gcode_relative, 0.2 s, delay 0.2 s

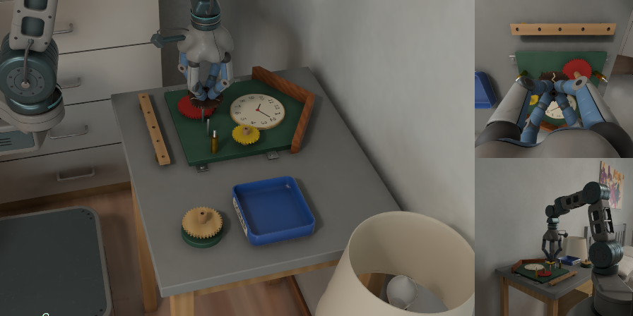R 508 -165 101, 1 0 -100, 68 73 0, 11, tips 0 -15 157, 15 0 157, 0 15 157, -15 0 157. Base. Camera 256 -1266 937, 21 71 -67, 97 -25 4

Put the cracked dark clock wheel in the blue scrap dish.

G91 G1 X11.9 Y-45.7 Z-0.4 A0.0 B0.0 C0.0 S0.0
